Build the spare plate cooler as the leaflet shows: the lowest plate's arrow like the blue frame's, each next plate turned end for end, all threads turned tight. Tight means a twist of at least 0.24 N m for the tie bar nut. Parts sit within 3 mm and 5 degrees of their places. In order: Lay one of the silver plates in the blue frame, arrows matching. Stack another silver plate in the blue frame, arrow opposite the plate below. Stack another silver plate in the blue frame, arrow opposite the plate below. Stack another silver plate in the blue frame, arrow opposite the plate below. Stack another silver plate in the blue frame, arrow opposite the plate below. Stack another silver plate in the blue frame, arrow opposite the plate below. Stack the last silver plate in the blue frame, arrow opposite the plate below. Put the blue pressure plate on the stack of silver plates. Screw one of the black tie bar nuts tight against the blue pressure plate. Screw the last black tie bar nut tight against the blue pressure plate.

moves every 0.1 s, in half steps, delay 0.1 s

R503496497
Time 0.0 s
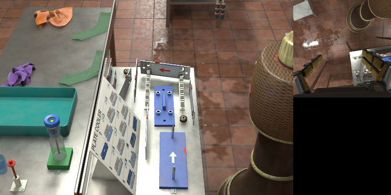C540 R589751707500600500484500401132e629610642

B503500503
B511501508
B520502515
B525503519
B522503517
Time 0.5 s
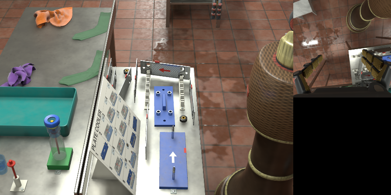C540 R579751705500600500487500401132e621610642

B514502510
hold
hold
hold
hold
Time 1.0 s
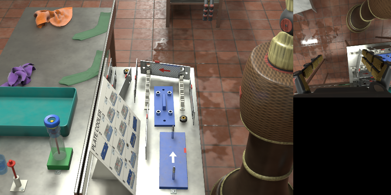C540 R575751703500600500489500401132e618609640

hold
hold
hold
hold
hold
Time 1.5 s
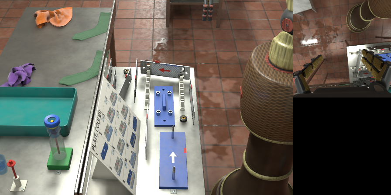C540 R573751703500600500489500401132e617610641

hold
R488504472500498500460
R470514442500496500460
R450524406500488500460
R439530385500480500500
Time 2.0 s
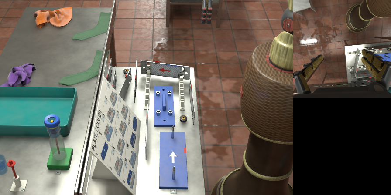C540 R568754694501600500493500400130e614609637

R437532373500468500460
R438534372499458501460
R438534372499450501460
R435534372497446503460
R434534371497446503460
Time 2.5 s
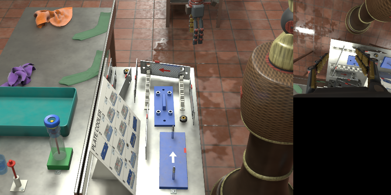C540 R551763663501600501528501404088e604611626

R434536371499446501460
R432534372499446501460
R432534372497444503460
R434534373497444503460
R435536372499446501463
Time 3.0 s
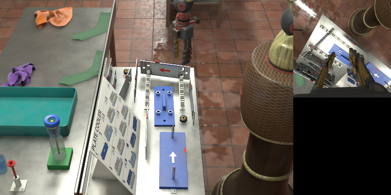C540 R534773631501600502569501427042e590617614

R432534372499446501500
R431534373497446503500
R432534375496446501500
R432534375496446501500
R432534375497448503500
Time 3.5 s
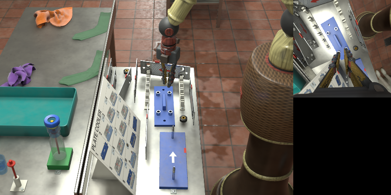C540 R517782599500600502594500465014e576626598

R432534375497452503500
R434536376499460501500
R434536382499470501500
R447534403499482501500
R460528430
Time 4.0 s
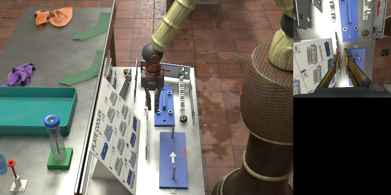C540 R500792569500600502600500495014e565640581

R480518463
hold
R500496503497500503500
R501496504
hold
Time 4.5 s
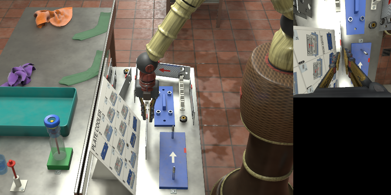C540 R497794564499600501600501496014e563643578

hold
hold
hold
hold
R504492504
R504492504
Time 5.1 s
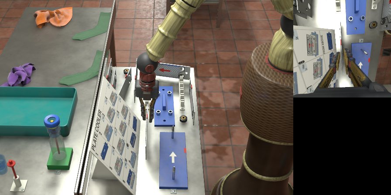C540 R497795564499600501600501496014e563643578

hold
hold
hold
R500510500499500499500
R497522500
R496534499
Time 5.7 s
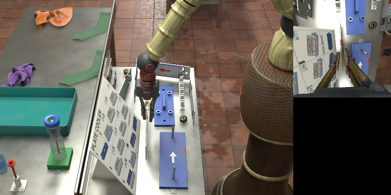C540 R497796564500600501600500496014e561645578

R494532500
R500534500
R501530501500500500486
R504520501
hold
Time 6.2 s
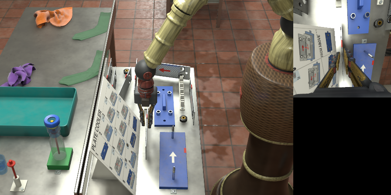C540 R496805563500600501600500496014e558651577

R503498503
hold
hold
hold
hold
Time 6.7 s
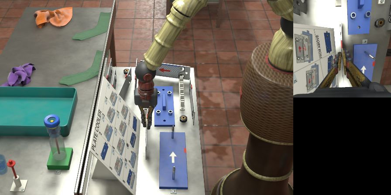C540 R496805564500600501600500496005e558651577

hold
hold
R506466500
R513434496
R532398487
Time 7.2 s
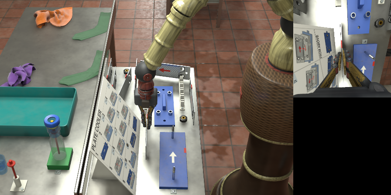C540 R496802563500600501600500496004e560647578

R561386478
R587390465
R607408457
R621432451
R625444449
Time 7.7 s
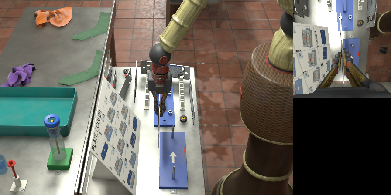C540 R515778555499600501600501496004e581625575

R630452448
R630452445
R627450442499500501500
R615446442500500506500
R583448447500500517500
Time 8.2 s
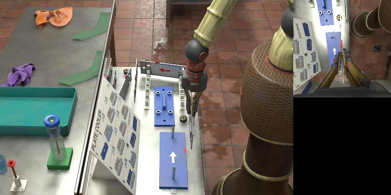C540 R546766541497600501600503496004e605611572

R543454453502498530500
R501466465499498535500
R473478479499500535500
R459490491499500533500
R458496495500500531500
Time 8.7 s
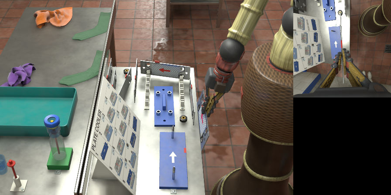C540 R550758532472596502596528496004e618609573

R462504496502500533500
R463510498502500535500
R467524499500500540500
R469536500500500542500
R472550500502500549500e500590475
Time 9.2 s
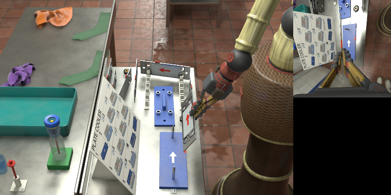C540 R540762530445584503584555497004e624624575

R476564502502500558500
R483578497502498566500
R490576499501498565500e477642418
R501564501502496552500
R501554501502498541500
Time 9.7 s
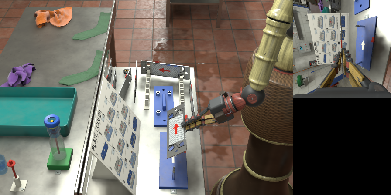C540 R535779530412548504548588498004e620653560

R501548504502498538500
R501546507500500537500
R504552507502500533500
R503560506502500521500e465600427
R504558504502498513500
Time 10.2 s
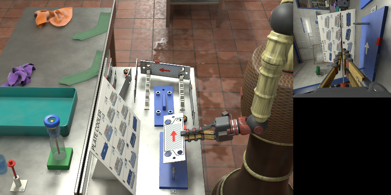C540 R535793529402520504520598499004e614679544

R503536503e476548456
R504510504e488520477
Re493500487
hold
hold
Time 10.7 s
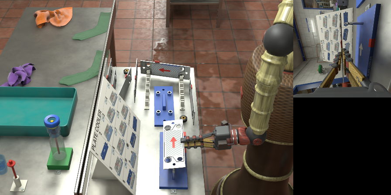C540 R535800530401516503516599500004e610685538

hold
hold
hold
R501508499
R503518497499502499500e491524480
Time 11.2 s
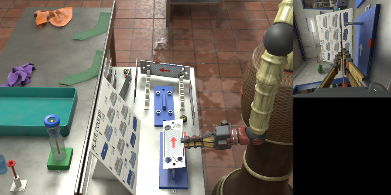C540 R535800530401516503516599500004e610685538

R501526499e488530475
R501528499e486526475
R501540501500500497500
R501550504500500497500
R500552503499500496500
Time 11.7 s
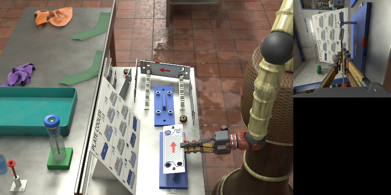C540 R535809529402518504518598499004e608693533

R501548501500500494510
R501530501500500497506
R501512501
hold
hold
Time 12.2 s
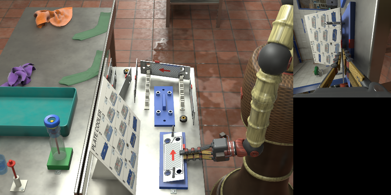C540 R535818529402520505520598499013e607700532

R503496503
hold
hold
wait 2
R504494501500498483500
R504494501498498465500
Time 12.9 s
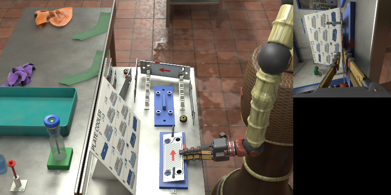C540 R535818529402521504521598499012e607697533

R504490501497500455500
R506492503498500451500
R504492501498500451500
R501492501498500448500
R504496501498500448500
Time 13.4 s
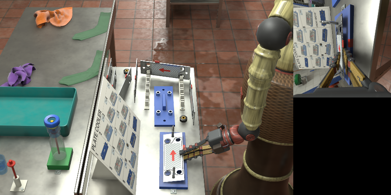C540 R536817529418557503557582498012e602672541

R506488500498500451503
R507454501498500467500
R504412507501502484500
R509386534520502494500
R511384566537504494503
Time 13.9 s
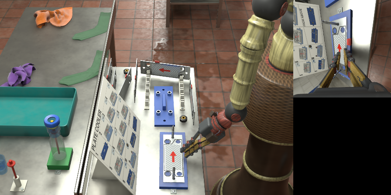C540 R536806530438578503578563498013e601648550

R515412602544508478500
R518446624536514460500
R518478616512514445500
R516494589488510444500
R513498558477506455500
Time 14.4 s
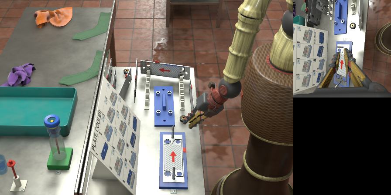C540 R540791554464590524593536505015e591628560

R512500537478504468500
R510498521486504478500
R507500515489502483500
R506500517490502485500
R504500521489500486500
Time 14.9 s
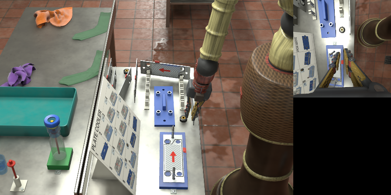C540 R542791562487599510599513498015e578622568

R506500525490500487500
R506500528490500487500
R509500540491500489500
R512502568491498492500
R518504602
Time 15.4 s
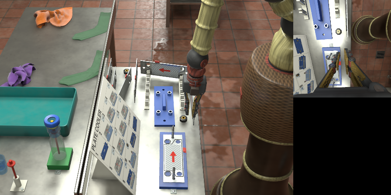C540 R543792569498600502600502497015e572622578

R520504629
R521504641500498500500
R521506644
R521510633501498499500
R518514604
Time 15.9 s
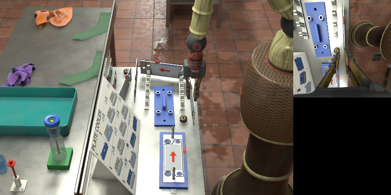C540 R548794602499600500600501499015e569622604

R512512571
R507506535
R503500511
hold
hold
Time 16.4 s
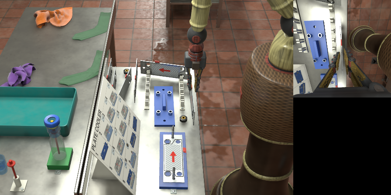C540 R550796615500600500600500499015e569624611

hold
R501498501
hold
hold
hold
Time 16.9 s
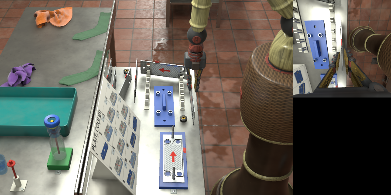C540 R550797614500600500600500499015e568624611

R503498500
hold
hold
R501498501
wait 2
R501510501
R499526501499502501500
R500538503
R500540503500500500485
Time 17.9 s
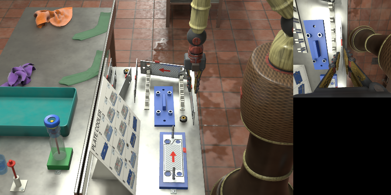C540 R549800614500600500600500498015e564629612

R501528501500500500500
R503512500
hold
R506498500
hold
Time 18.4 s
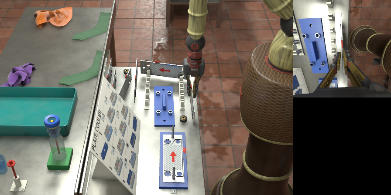C540 R549805614500600500600500498005e561632612

hold
hold
hold
R498478484
R497458463
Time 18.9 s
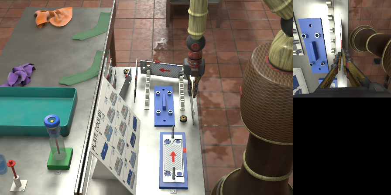C540 R549805614500600500600500498004e562632611

R491446424501506501500
R486452391500514500500
R482462370500522500500
R480472363500526500500
R480478363499530501500
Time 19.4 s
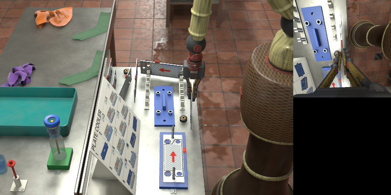C540 R546795591500600501599500487004e569623589

R480478366496530501500
R483480380497528503500
R485482398500522506500
R491486427500516511500
R495490451502512516500
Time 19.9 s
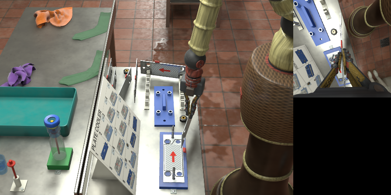C540 R541791561497600502594504466004e575622570

R497492469504508518500
R497492475507506518500
R497492475509506520500
R498494473510508524500
R497494466514510531500
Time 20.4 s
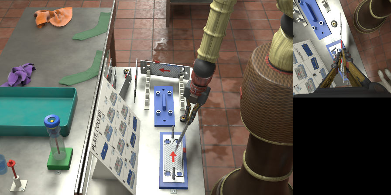C540 R539790552482598508590520461004e585623563

R494492460517510539500
R491490452522512544500
R488494441529514553500
R484498425536518563500
R485510424539516566500
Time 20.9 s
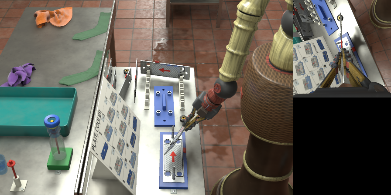C540 R537789540450581530570558460004e600638544

R489520434537514562500
R492530448536510558500
R495548459533508549500
R498572467529506542500
R501584482522504529500
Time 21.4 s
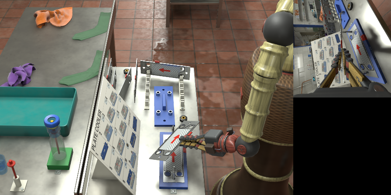C540 R533797524425536555529593478004e603677516

R503582494513500515500
R501560501
R504532507500500500500
R503510506
R504500504
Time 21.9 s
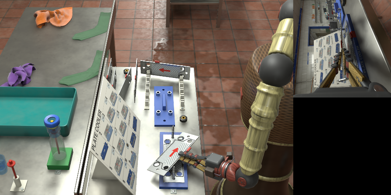C540 R533812521422524558518597485004e603696511

hold
hold
hold
hold
hold
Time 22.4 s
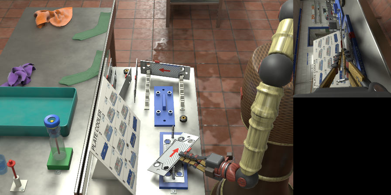C540 R533812522423524559519597485004e603696511

Re519522541
R501494504
hold
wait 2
R504510501501500501500
R506522503501500501510
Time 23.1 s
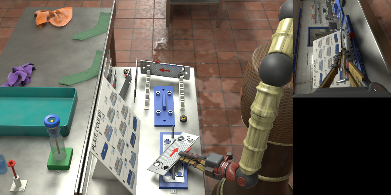C540 R533813522423524559519597485004e603696511

R506520503501498501508
R501506501500498500500
R501496501
hold
hold
